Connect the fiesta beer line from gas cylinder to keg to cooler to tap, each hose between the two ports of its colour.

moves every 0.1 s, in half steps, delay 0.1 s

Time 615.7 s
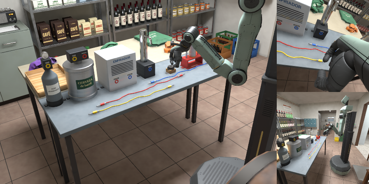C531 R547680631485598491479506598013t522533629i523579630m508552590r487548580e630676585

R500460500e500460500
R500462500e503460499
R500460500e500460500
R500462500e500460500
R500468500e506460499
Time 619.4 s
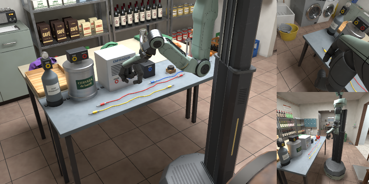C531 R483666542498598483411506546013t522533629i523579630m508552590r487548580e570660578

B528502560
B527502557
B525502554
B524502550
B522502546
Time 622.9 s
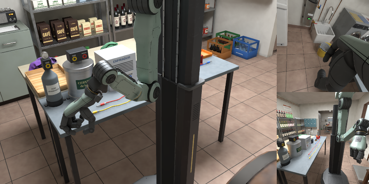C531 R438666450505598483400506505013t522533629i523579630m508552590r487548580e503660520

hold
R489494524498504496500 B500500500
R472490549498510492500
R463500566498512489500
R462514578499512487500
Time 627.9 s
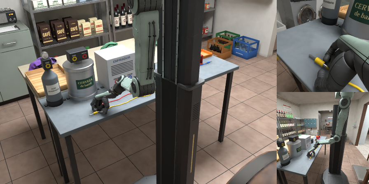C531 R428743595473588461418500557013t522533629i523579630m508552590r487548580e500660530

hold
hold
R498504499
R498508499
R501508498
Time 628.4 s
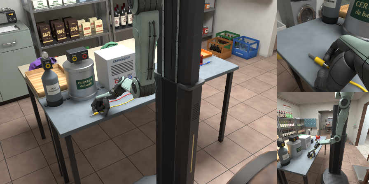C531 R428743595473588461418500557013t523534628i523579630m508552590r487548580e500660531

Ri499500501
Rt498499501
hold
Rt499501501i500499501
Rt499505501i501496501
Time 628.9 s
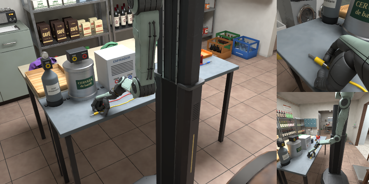C531 R429743595472588461418500557013t523534628i523578630m508552590r487548580e500660531

hold
Rt499504500i500495500
Ri500495500
Rt498502500i500495500
Ri500495500
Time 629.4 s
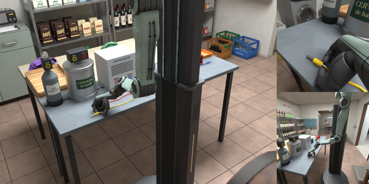C531 R429743595472588461418500558005t524538628i524571630m508552590r487548580e500660531

Rt498502500i500496500
Rt498503500i500498500
Rt499501499i500498499
Rt499506498i501494497m500500497r500500497
Rt500510495i502490494m500499496r500500496
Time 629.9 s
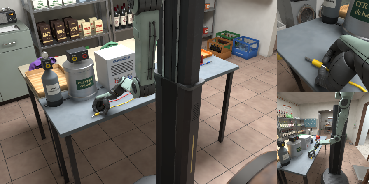C531 R429744595472588461418500558001t523540627i525568629m508552589r487548579e500660531

R499504497t500511496i502490495
R498492499t500512495i502489495m500500496r500500496
R496478499500502500500t500511496m500500496
R490454501498506499500t500508497i501493497m500500496r500500497
R483434500497510501500t500504499i500496499m500500496r500501497
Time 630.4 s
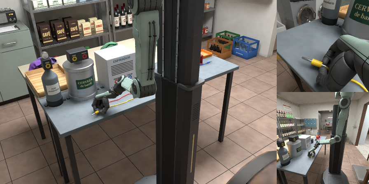C531 R428738595472588461420501559000t522542627i525565629m508552582r487548573e501660528

R466422501497514501500t501506498i501494498m500500496r500501497
R451418501496514499500t501508497i501493497m500500496r500501497
R442422504494518498500t501510496i502491496m500501497r500501497
R439432505494524498500t501511495i502490495m500501498
R443444505493528500500t501513494i502489494m500502498r500501498
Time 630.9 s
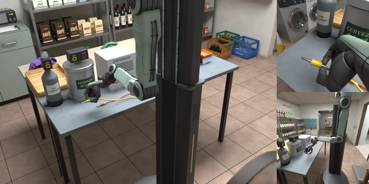C531 R416719595468587462429504570000t522542628i525565630m508552577r487550569e502660525

R452454504492532502500i502488494r500502499
R457460503490534501500
R462464503490534501500t502513494
R462468503492534502500
R462470503492534502500
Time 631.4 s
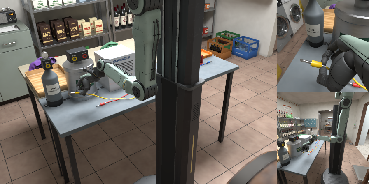C531 R402706597456584468457511590000t521542628i527564630m508554576r487552568e500660525

R463472504492534502500
R466474504491534503500
R467476502492536504500
R467476502492536504500
R469476503492534504500
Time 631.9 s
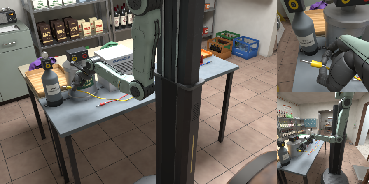C531 R392699598444580478489518598000t521542628i527564630m508554576r487552568e497660527

R468478505492534504500
R469480503492534504500
R469480503492534504500
R471482504492534504500
R468480505494534506500
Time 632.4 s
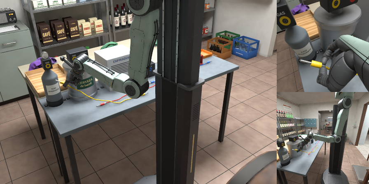C531 R383693600436576493520526595000t521542628i527564630m508554576r487552568e489659530

R471482504494534506500
R471484504494534506500
R469484506494536508500
R469484506494536508500
R471484507496534507500
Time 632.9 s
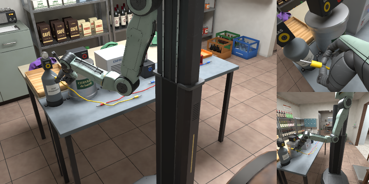C531 R374688603431571512548533581000t521542628i527564630m508554576r487552568e478656533

R470484509496534507500
R469486510497534508500t502510496i500491496r500500499
R469488513497532508500t502507497i499494497
R476490515498526506500
R483494515499520504500i500494497
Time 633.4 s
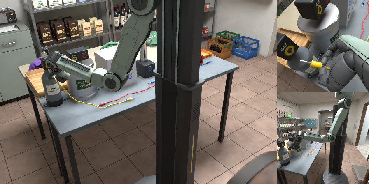C531 R366684607433567531568539563000t521542629i525565631m508554576r487552567e464651536

R489496509498512503500
hold
hold
hold
hold
hold
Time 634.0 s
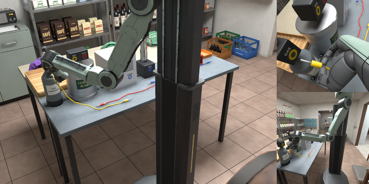C531 R365684609434566534570540558000t521542629i525565631m508554576r487552567e461650537

R497498515
R494496530
R493494529
R491492520
R492498512
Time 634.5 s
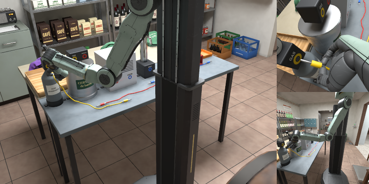C531 R363683614434567534570540559000t521542629i525565631m508554576r487552567e459648539

R496508507
R497508505
R497504505
R498498503498500499500
R499490502493500496500
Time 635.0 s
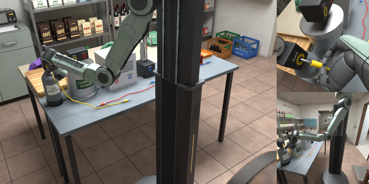C531 R362684616434567534570540558000t521542629i525565631m508554576r487552567e457647541

R501480496488500492500t502509496i501492496r500500501
R502474489483502489500t502508497i501493497
R501470488482502488500t502509496i501492496
R498468492482500488500t503511495i502490495
R498472496482500490500t503512494i502489493
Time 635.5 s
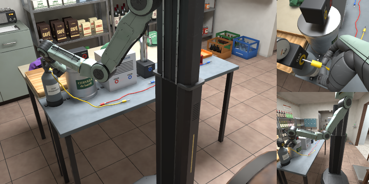C531 R363677613441577524575542552000t521542629i525565631m508554576r487552568e451642545

R497476498484500492500t503514494i503488493
R497484498492500494500t503515493i503486492
hold
hold
R500500500
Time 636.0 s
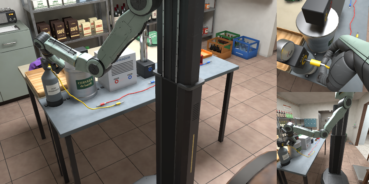C531 R362674613444581518577542548000t523544628i524566632m508554576r487552568e447639548

Rt501511495i503487492
Rt501506497i502490495m500500499r500500499
R496498507i502491495
R488496514t500508497i500489494
R485496519t501510496i502488493m500500501
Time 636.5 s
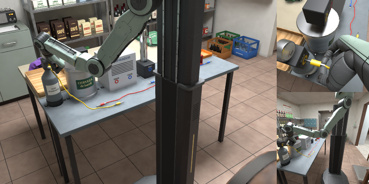C531 R362674613444581518577542548000t521544628i525566632m508554575r487552567e446638548

R483494522500500500500t502511495i502487492
R483496522t503512494i503485491
R479494524t503513494i503484490
R477494530t504514494
R474494535
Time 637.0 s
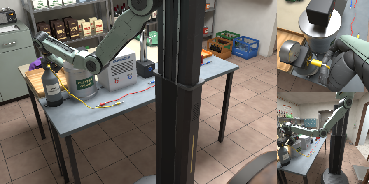C531 R360674616445581519577542548000t520545627i524567632m508554576r487552567e444635551

R478494533
hold
R490494515
R496496509
R501496503
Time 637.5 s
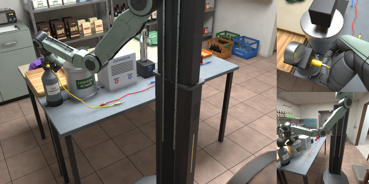C531 R359674617444581519577542548000t520545627i524567632m508554576r487552567e443635551

R504498498
R504498498
hold
hold
Rt503512494i503486491m500500501r500499502
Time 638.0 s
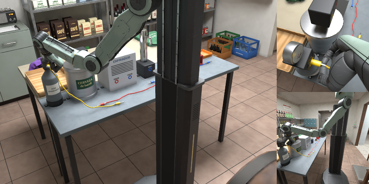C531 R359675617444581519577542548000t521544628i525566632m508554576r487552567e444636550

R503498499t502503498i501497496m500499506r500498505
Rt501492502i499508498m500498509r500497508
Rt501490501i499513499m500499507r500499506
R503498499t500489502i498513500r500499507
Rt500494500i499507500m500500503r500499506
